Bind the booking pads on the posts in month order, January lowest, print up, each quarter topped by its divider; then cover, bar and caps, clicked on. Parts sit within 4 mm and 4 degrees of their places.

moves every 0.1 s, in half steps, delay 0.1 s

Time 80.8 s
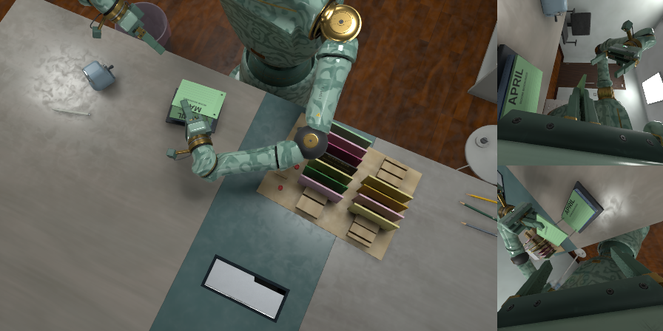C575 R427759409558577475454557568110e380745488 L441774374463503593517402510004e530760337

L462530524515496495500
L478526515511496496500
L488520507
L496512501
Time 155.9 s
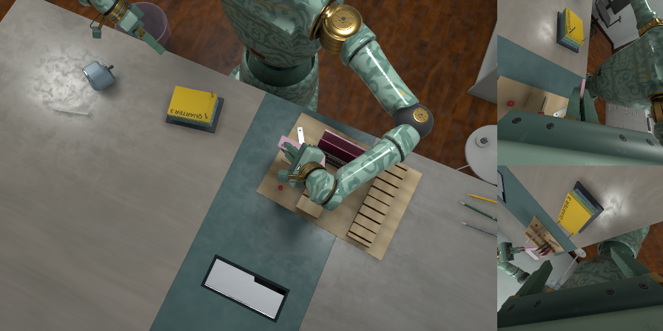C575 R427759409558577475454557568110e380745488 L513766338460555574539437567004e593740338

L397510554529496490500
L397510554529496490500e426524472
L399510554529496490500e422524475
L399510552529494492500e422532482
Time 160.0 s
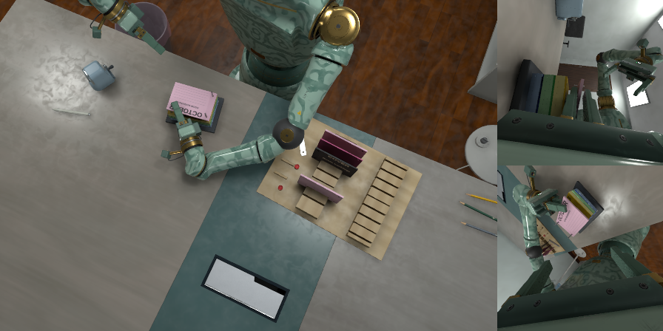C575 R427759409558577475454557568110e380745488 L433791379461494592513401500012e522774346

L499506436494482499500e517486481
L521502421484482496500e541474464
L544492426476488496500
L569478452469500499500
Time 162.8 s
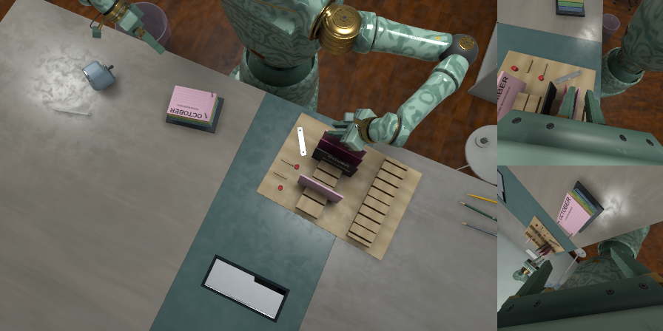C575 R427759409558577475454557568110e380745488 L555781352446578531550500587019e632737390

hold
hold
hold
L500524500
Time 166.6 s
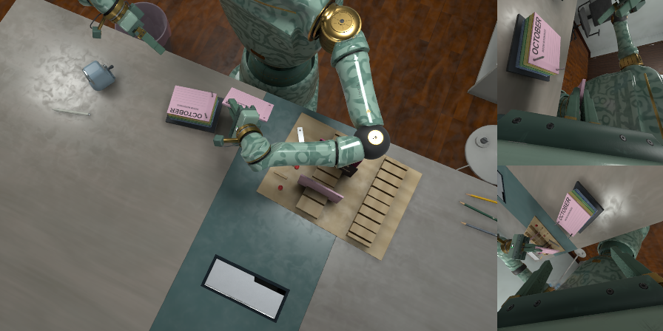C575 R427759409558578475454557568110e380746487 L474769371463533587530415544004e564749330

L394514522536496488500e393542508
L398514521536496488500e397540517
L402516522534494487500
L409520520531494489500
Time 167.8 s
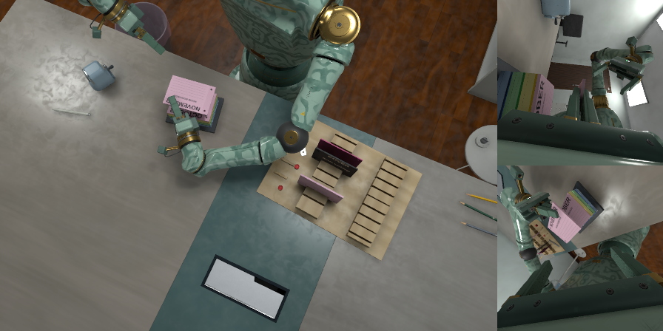C575 R427759409558577475454557568110e380745487 L434780379461495592514401500004e524767342

hold
hold
L500504500502500500500
L500510500
L500516500
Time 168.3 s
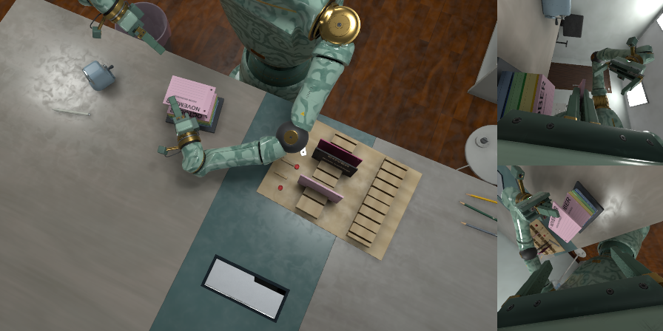C575 R427759409558577475454557568110e380745488 L433781379461494592514401499004e524768342

L502516500
L502516500
L500512502
L500506502
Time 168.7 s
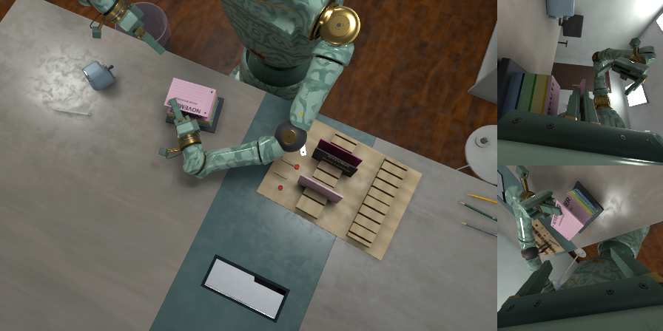C575 R427759409558577475454557568110e380745488 L433785379461494592514401499004e523770344

hold
L502500500
hold
hold
hold
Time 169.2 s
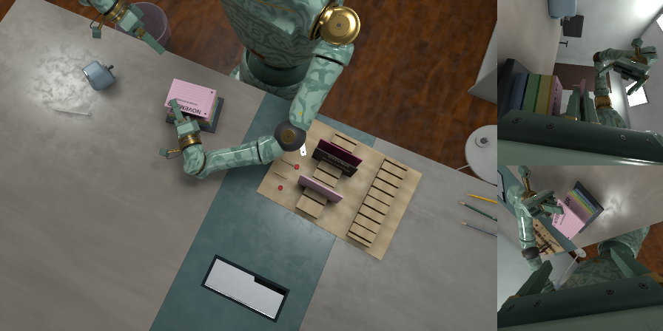C575 R427759409558577475454557568110e380745488 L433786379461494592514401499004e523770344

L502514500
L502526500500500500510
L501520502500500500508
hold
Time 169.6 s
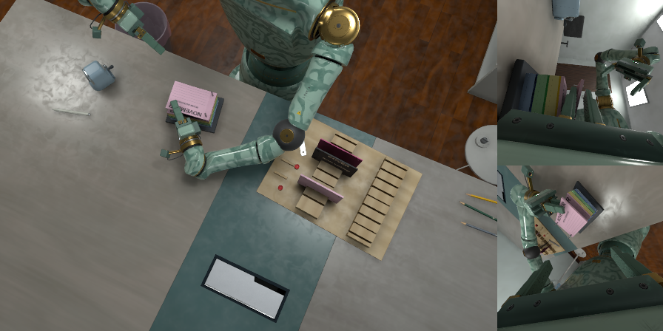C575 R427759409558577475454557568110e380745488 L433789379461494592514401499012e522771345

hold
L502500500
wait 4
L499504469499490498500
L498506438495482497500
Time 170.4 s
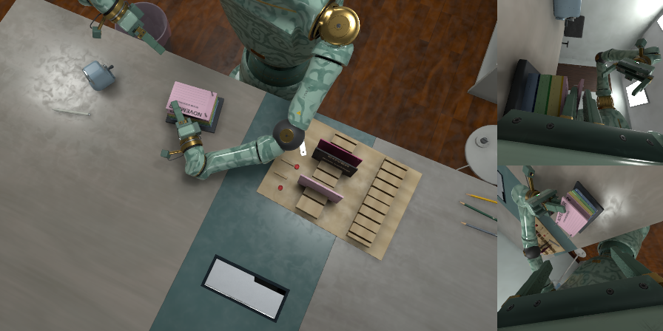C575 R427759409558577475454557568110e380745488 L433790379461494592514401499012e523771344

L513502417486482499500
L533492413477486501500
L557480433471494501500
L577472452467504502500e575444454
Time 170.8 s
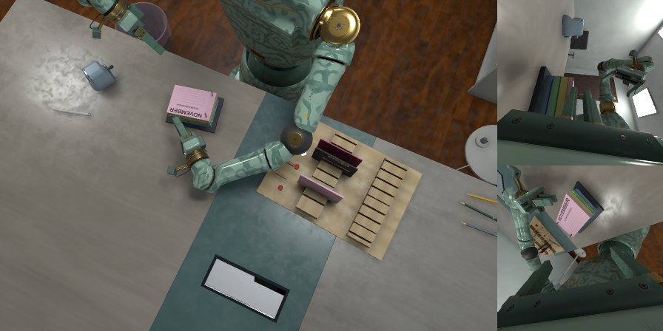C575 R427759409558577475454557568110e380745488 L440789360450508586512402516012e533766337

L584468464466510504500e573438462
L583468468464512504507
L585468469464514504500
L586472467466512506500
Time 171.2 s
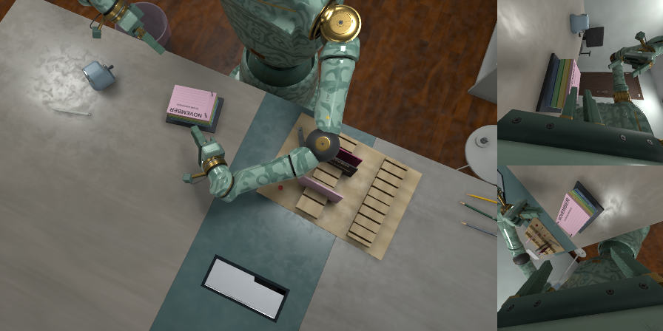C575 R427759409558577475454557568110e380745488 L458782353455529585517410540019e549753331

L588474465466512506500
L588476465466512506500
L586480465465512508500
L589484463463510508500
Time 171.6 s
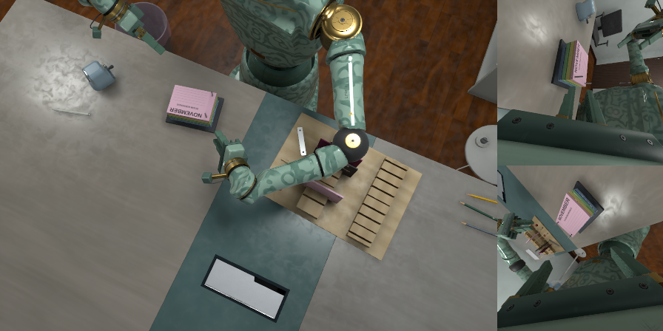C575 R427759409558577475454557568110e380745488 L474778346458546579524422558019e565744330

L589486461465510510500
L589488461465510510500
L589490461467510511500
L589494461466508513500
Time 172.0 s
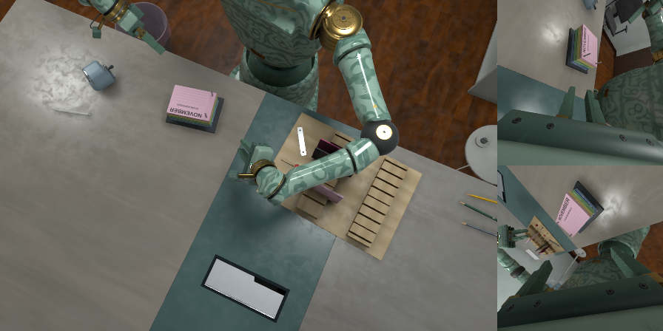C575 R427759409558577475454557568110e380745488 L493776337459562566533442575019e582738334

L587496461466508515500
L588498459466508515500
L588498459466508513500
L587498461468508513500
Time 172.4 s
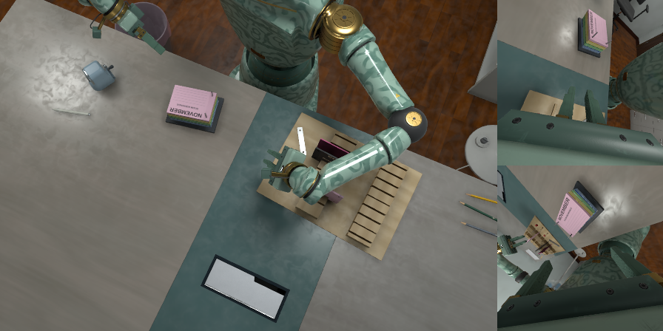C575 R427759409558577475454557568110e380745488 L512775328454572551543467584019e599736342

L587500461468508513500
L583508462468506513500
L569522469473504512500
L553532475480504508500
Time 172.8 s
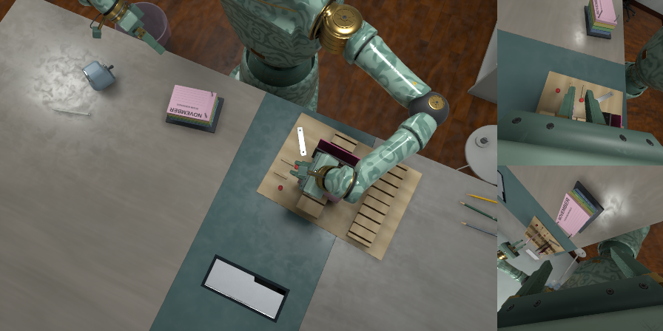C575 R427759409558577475454557568110e380745488 L530776320448578536549493587019e611736352

L530530486489502504500
L511524496
hold
hold
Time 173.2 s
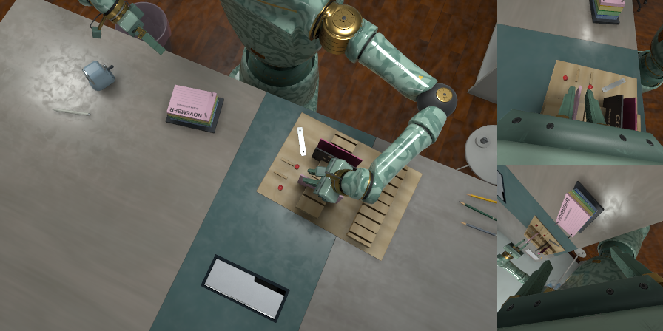C575 R427759409558577475454557568110e380745488 L535782317446579531550500587019e613737354

L500500500
hold
hold
hold
L500520502
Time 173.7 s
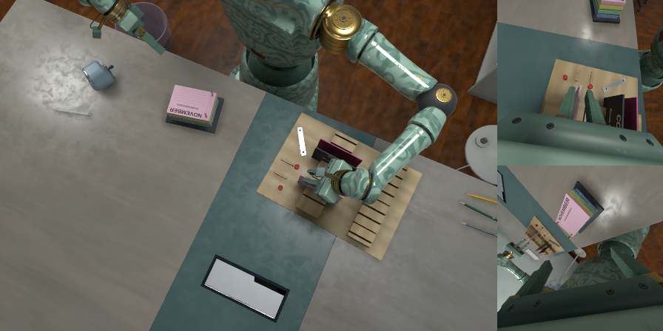C575 R427759409558577475454557568110e380745488 L535782317446579531550500587019e613737354

L500540502
L502544500
L502534500
L501520502
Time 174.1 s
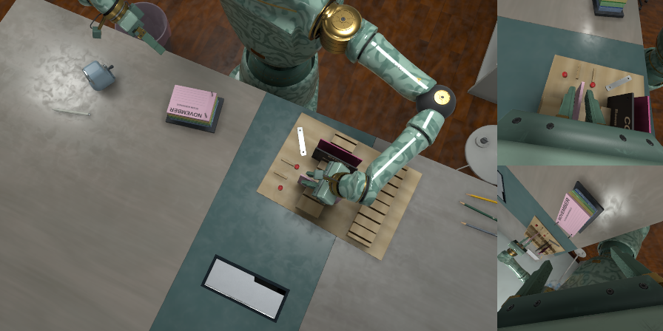C575 R427759409558577475454557568110e380745488 L535791317446579531550500587019e613738354

L500510502
hold
hold
L502498500498500500481
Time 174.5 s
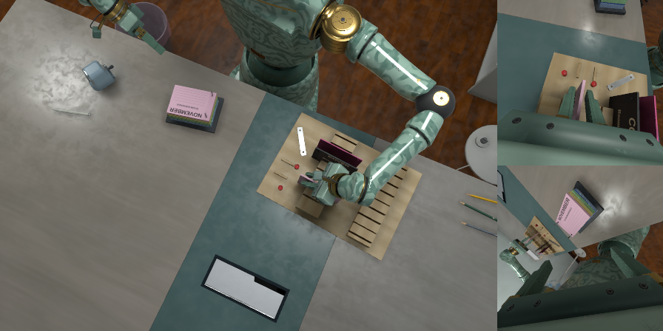C575 R427759409558577475454557568110e380745488 L535792317446579531550500587019e613738353

hold
L500498500500500500500
hold
hold
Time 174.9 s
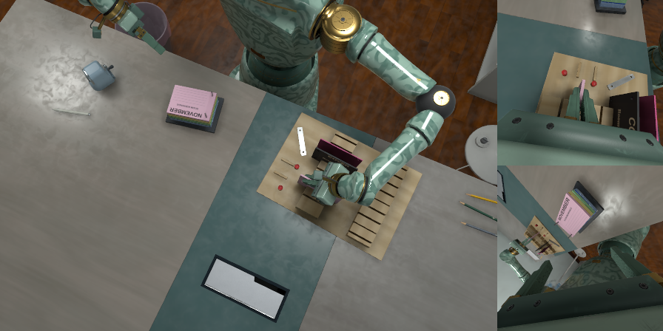C575 R427759409558577475454557568110e380745488 L535792317447579530550500587004e613738354

hold
L500466500
L500432500
L500406502
L497394503502500500500
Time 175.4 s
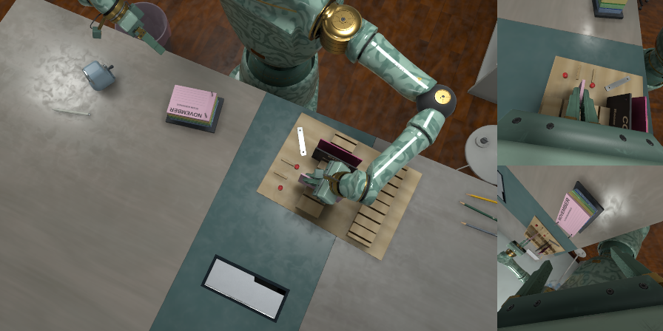C575 R427759409558577475454557568110e380745488 L535783317447579530550500587004e613737354

L480396514509500498500
L461410526518500494500
L437444541527498492500e460486460
L418474553533498489500e452486458
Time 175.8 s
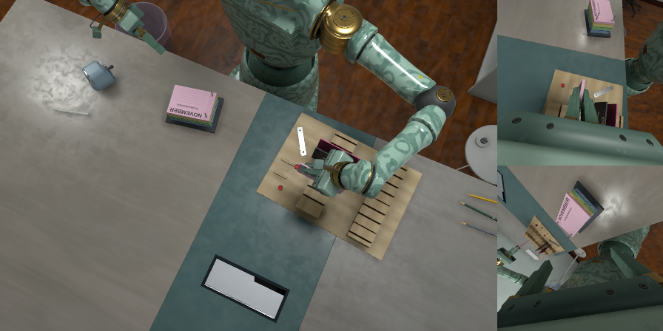C575 R427759409558577475454557568110e380745488 L529762321449578537549491587004e607734349

L413496558538498488500e445492456
L411508557538498488500e440500457
L411512557537496490500e439504461
L410514559538496488500
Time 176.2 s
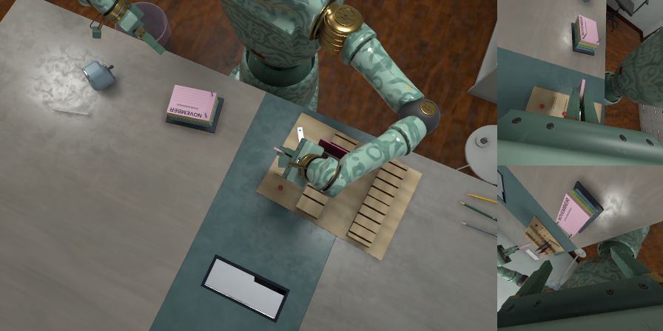C575 R427759409558577475454557568110e380745488 L510762333455569556546464581004e594733339

L413516558538496488500
L411518555537496490500
L411516555537496490500
L413514556536496488500
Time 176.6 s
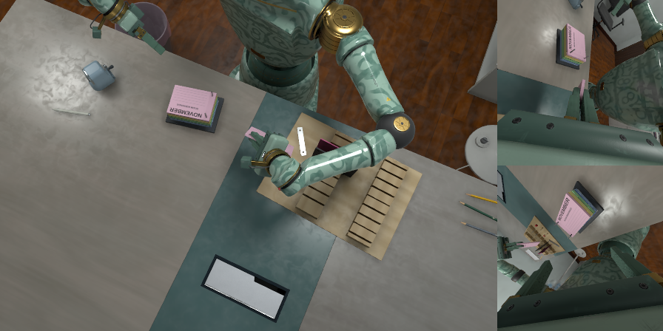C575 R427759409558577475454557568110e380745488 L491765345459555573540439568004e578738332

L411514555536496488500e420526481
L409516555538496488500e417530487
L409516555538494488500
L409514555538494488500
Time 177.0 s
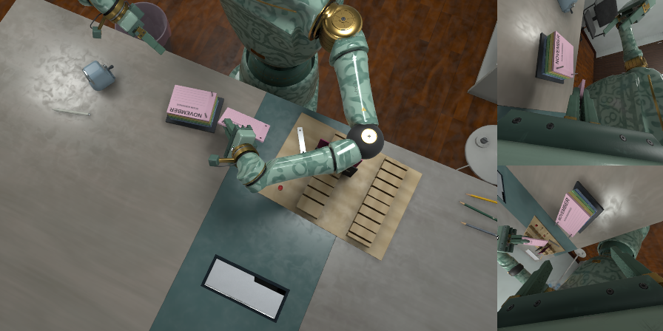C575 R427759409558577475454557568110e380745487 L472768357463537585531419549004e560744329

L411512553537496490500
L412514551535496490500
L415516548533494489500
L419516547533494489500
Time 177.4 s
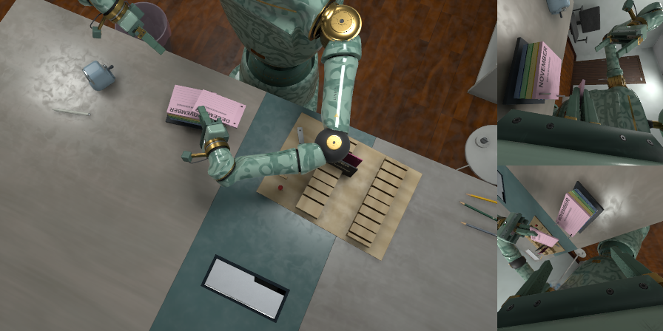C575 R427759409558577475454557568110e380745487 L453771368464517592523406527004e542754332

L426520544531496491500e430542529
L434526536527496492500e437538530
L448530529522496493500e450536531
L462530522515496495500
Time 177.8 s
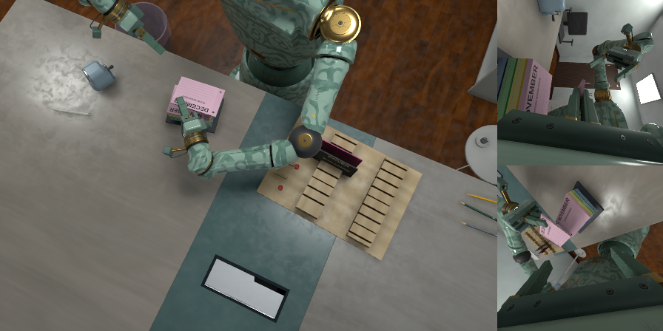C575 R427759409558577475454557568110e380745487 L438775377463500593516401506004e528763338

L476528513509496496500
L488520506505498497500
L495512503
L500506502
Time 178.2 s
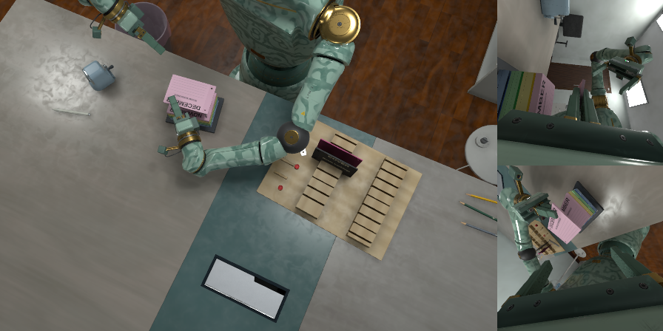C575 R427759409558577475454557568110e380745488 L433780379461494592513401499004e524766341

hold
hold
hold
L500500498502500500500
L501502496
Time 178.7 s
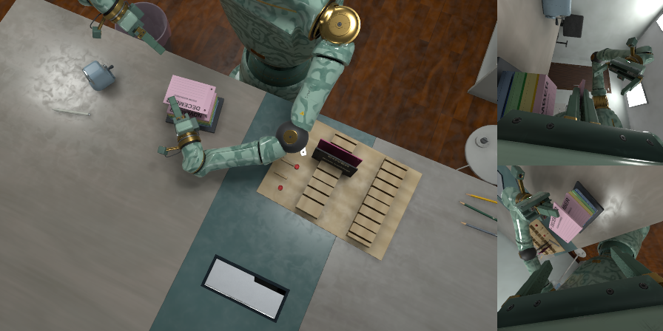C575 R427759409558577475454557568110e380745488 L433781379461494592513401500004e524766342

L500506498
L500508500
L500512502
L501516502
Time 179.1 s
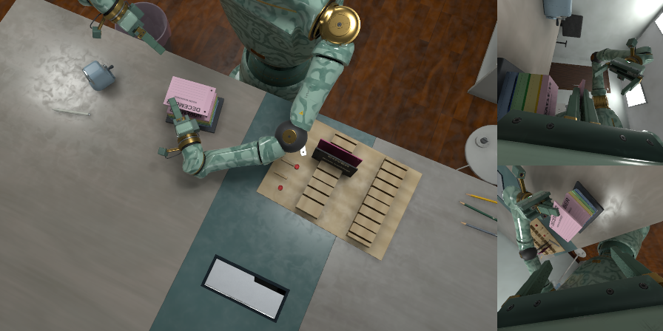C575 R427759409558577475454557568110e380745488 L433782378461494592513401499004e523767343

L502516500
L500512500
L500506500
L501502502
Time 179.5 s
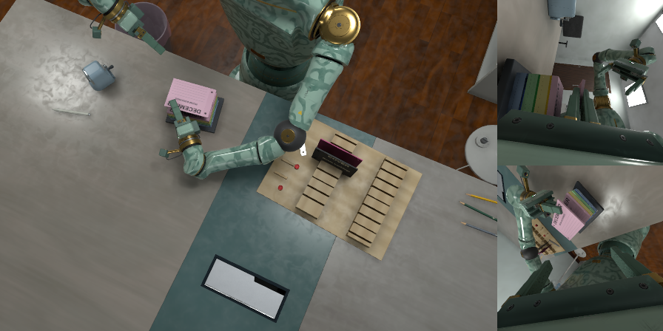C575 R427759409558577475454557568110e380745488 L433786378461494592513401499004e522769343

hold
hold
hold
L500508500
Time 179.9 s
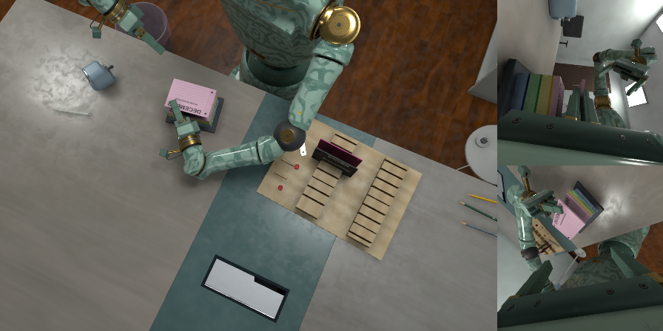C575 R427759409558577475454557568110e380745488 L433786379461494592513401499004e522769343

L502518500500500500510
L502514500500500500508
hold
hold
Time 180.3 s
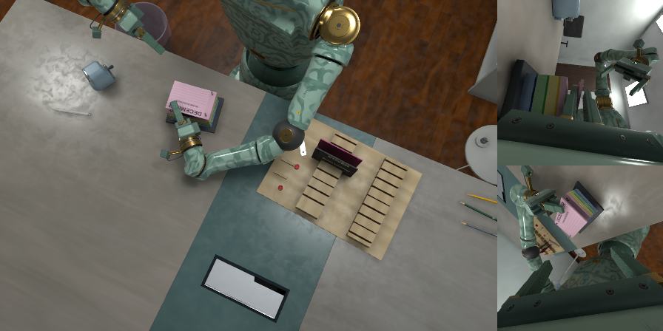C575 R427759409558577475454557568110e380745488 L433788378461494592513401499012e522770344

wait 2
L497504469498490500500
L498506438494482499500
L518504422486480499500
L542492426478486499500
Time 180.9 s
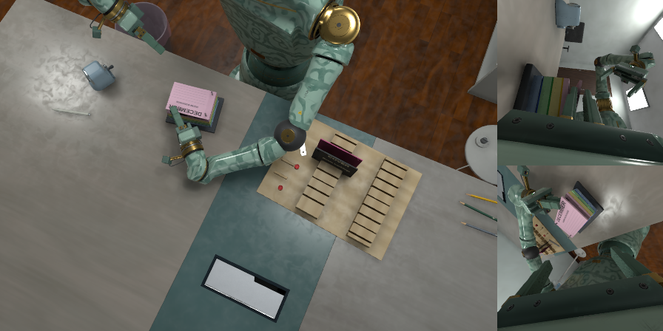C575 R427759409558577475454557568110e380745488 L433789370454497589513401503012e526768341

L570480449471496501500
L588472474466504504500
L597470488464510504500
L599468490464512504507e589434470
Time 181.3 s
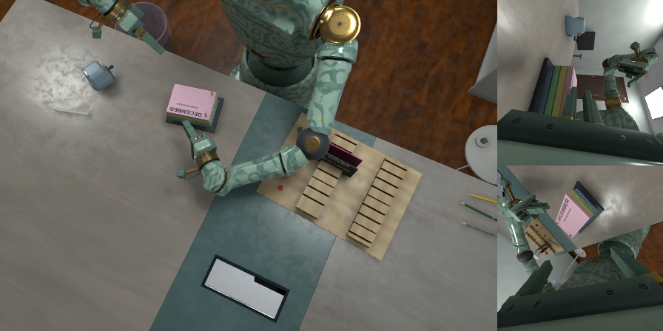C575 R427759409558577475454557568110e380745488 L449785360451515586514404525012e546759332

L599470488464514504500e587436479
L601472489464514504500e587444490
L601476491466512506500e588452500
L601478489465512508500
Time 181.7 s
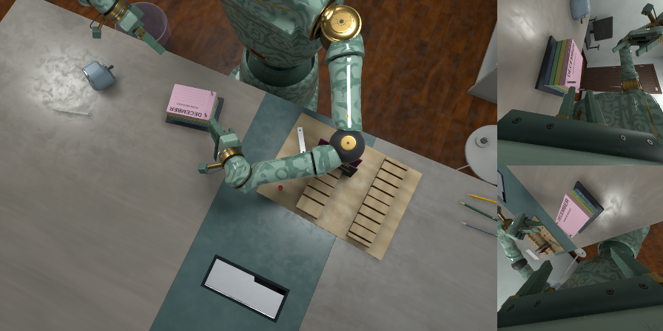C575 R427759409558577475454557568110e380745488 L470780358457537582520415548019e566747330

L602480487465512508500
L602484487465510508500
L602486487465510508500
L604488487465510510500
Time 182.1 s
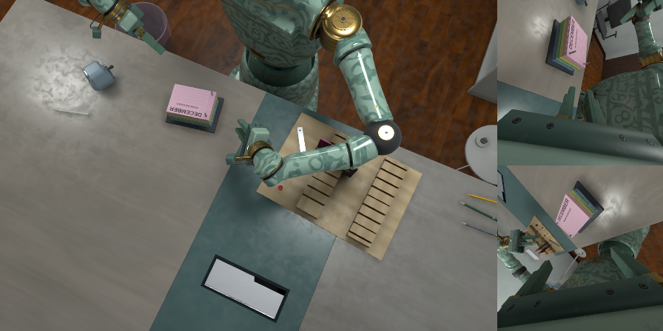C575 R427759409558577475454557568110e380745488 L492776355459555573529432567019e586739335

L602492487467510511500
L604494485466510513500
L605496483466508513500
L602498485468508513500
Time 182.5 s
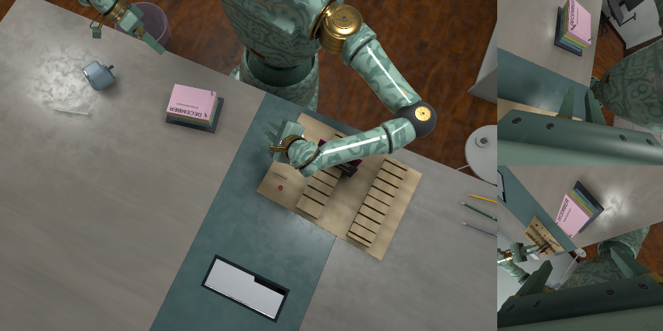C575 R427759409558577475454557568110e380745488 L514774351457568559538455580019e607737348

L602498485468508513500
L602498485466508513500
L602500485466508515500e567508598
L598506484468508513500e554512595
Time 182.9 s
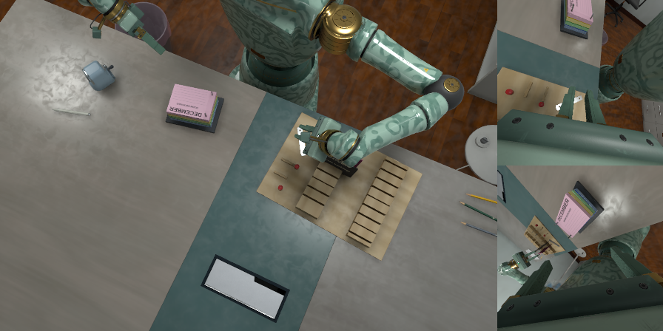C575 R427759409558577475454557568110e380745488 L538774347450576541546484587019e623737368

L583522487473508510500e537510579
L561534492480506508500
L534532496489504504500
L513522499
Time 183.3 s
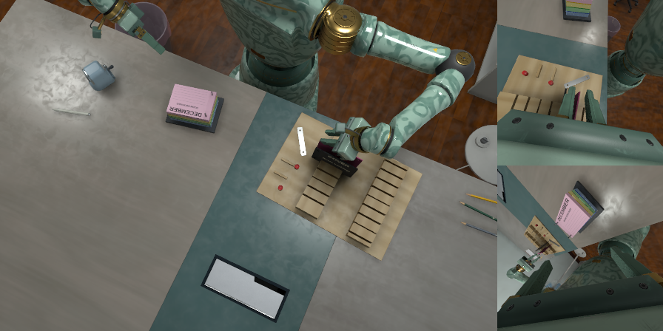C575 R427759409558577475454557568110e380745488 L551779345446578531550500587019e629738382

L502512499
hold
hold
L500530502
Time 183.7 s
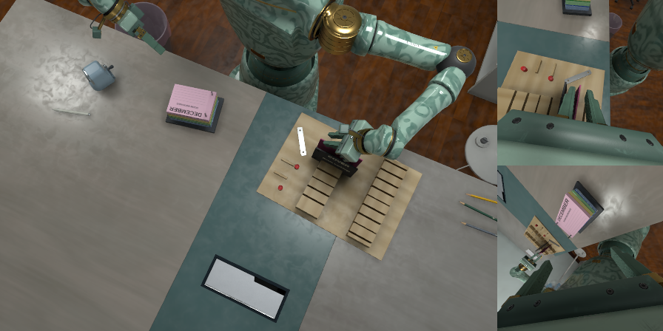C575 R427759409558577475454557568110e380745487 L551782345447579531551500586019e629738381

L500556502498498500500
L502554500
L502538500
L502522500
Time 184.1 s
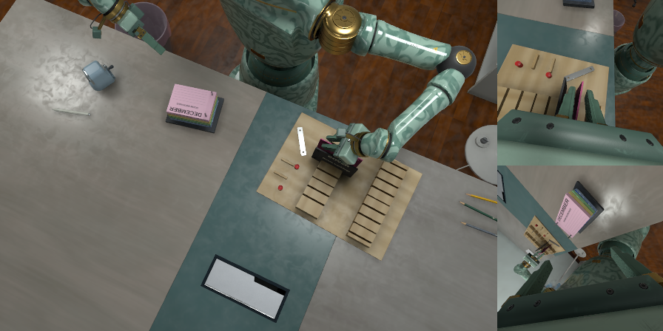C575 R427759409558577475454557568110e380745487 L551791345447579530550500587019e629738381

L500510500
hold
hold
L502500500500500500481
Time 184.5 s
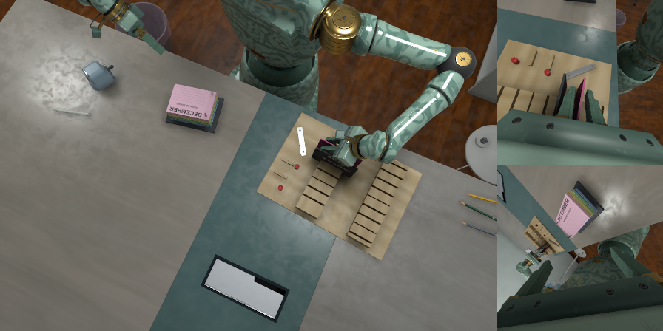C575 R427759409558577475454557568110e380745488 L551794345447579530550501587019e629738381

hold
hold
L500498502
hold
hold
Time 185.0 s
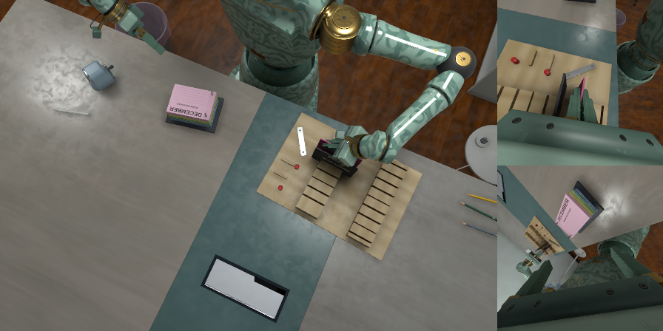C575 R427759409558577475454557568110e380745488 L551794345447579530550500587003e629738381

hold
L500466500e501506504
L500432500e504504509
L500406500e500500502
L496394501502500500500e496498491
